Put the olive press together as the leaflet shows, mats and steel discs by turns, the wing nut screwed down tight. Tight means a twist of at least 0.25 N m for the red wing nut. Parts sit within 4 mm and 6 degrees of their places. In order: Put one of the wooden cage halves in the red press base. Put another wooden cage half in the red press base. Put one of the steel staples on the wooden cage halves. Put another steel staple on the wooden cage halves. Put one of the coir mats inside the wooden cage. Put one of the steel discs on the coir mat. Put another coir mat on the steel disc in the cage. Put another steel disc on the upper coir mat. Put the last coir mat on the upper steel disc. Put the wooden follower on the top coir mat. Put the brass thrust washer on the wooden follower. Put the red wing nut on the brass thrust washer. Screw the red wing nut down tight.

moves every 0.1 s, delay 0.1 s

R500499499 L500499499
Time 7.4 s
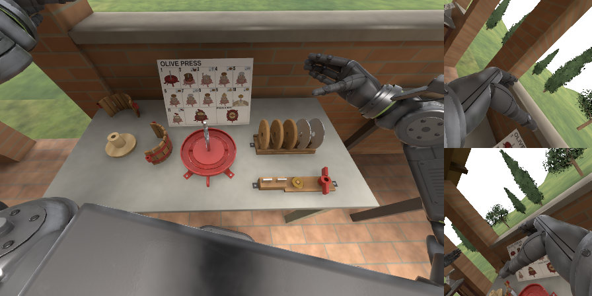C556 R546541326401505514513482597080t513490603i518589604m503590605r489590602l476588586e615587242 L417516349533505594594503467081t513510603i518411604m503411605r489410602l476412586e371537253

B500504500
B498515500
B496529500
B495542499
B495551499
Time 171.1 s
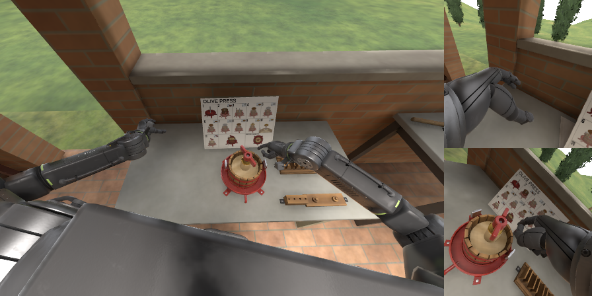C556 R543627323490599496468501595000t528566580i524594602m505534553r491532550l481531546e610591250 L427621361542566562579507439063t513498604i520424605m506423605r492466556l482467550e378575266

R501520490l500501500
R500518485
R495513478
R488508472
R479504471
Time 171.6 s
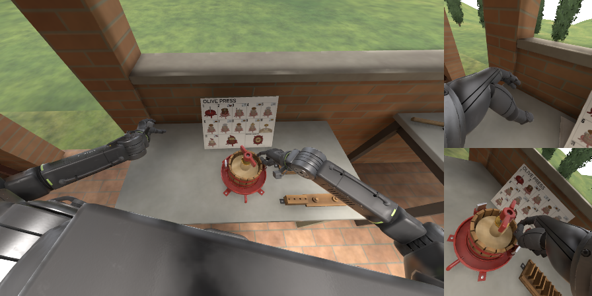C556 R541635316490599496468500595000t528566579i524593602m505534554r492531550l481532546e610593245 L427621361542566562579507439063t513498604i520424605m506423605r492466556l482467550e378575266

R470502477
R464501488
R461500500
R464500513i501499500
R471500524e473511530
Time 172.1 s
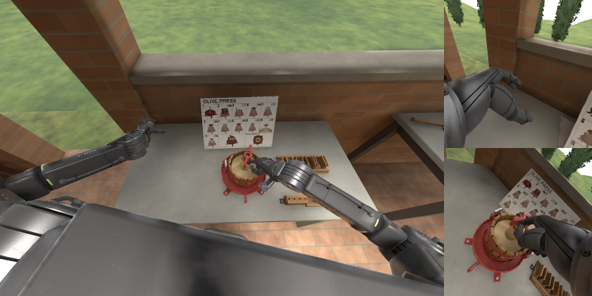C556 R529635312490599496469500595000t528566579i523592602m505534554r492531550l481532546e601601249 L427621361542566562579507439063t513498604i520424605m506423605r492466556l482467550e378575266

R482500532e479504529
R495500537i501502499e487498526
R508500536
R521499532
R531499523i500502499
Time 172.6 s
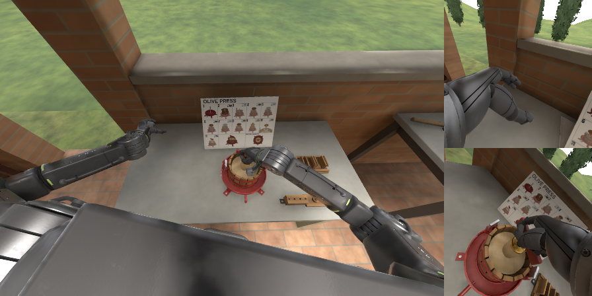C556 R525636326491599496468501595000t528566579i525591602m505534554r492531550l481532546e596601259 L427621361542566562579507439063t513498604i520424605m506423605r492466556l482467550e378575266

R538499511
R540500498i499502500
R537500485i499501500
R530500474
R520501465i498499501
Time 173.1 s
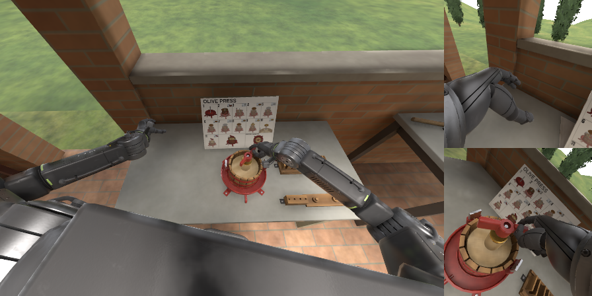C556 R539636328490599497468500595000t528566579i525594601m505534554r492531550l481532546e606595252 L427621361543566562579507439063t513498604i520424605m506423605r492466556l482467550e378575266

R507501461i498498501
R494501461500500500500
R481501466
R470500474i500497501
R464500486i501497501
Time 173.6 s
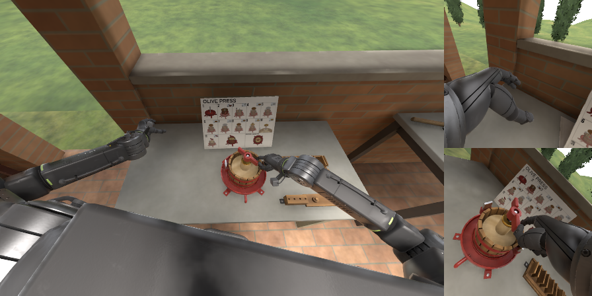C556 R539636313490599497469500595000t528566579i523594601m505534554r492531550l481532546e608596243 L427621361542566562579507439063t513498604i520424605m506423605r492466556l482467550e378575266

R461500499i501497501e475519520
R464500512i502498501
R470500523
R481500532
R493500537
